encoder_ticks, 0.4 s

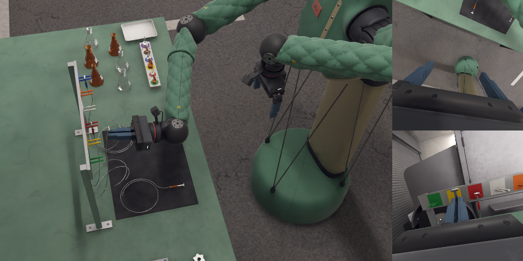R joints 70 -1 -79 70 -34 -74 -90, 1011 232 351, 97 -11 20, -11 -99 0, 4. L joints -14 127 25 130 122 -73 48, 547 336 462, 0 0 -100, 0 -100 0, 110. Torso joints 785. Camera 1118 1196 1631, -23 -56 -80, -94 34 3
2843,2040,1152,2846,1657,1202,1027,4,1887,3490,2336,3524,3438,1215,2591,110,785

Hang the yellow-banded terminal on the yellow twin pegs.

2835,2017,1191,2818,1770,1217,961,0,1886,3491,2337,3523,3439,1215,2592,110,785
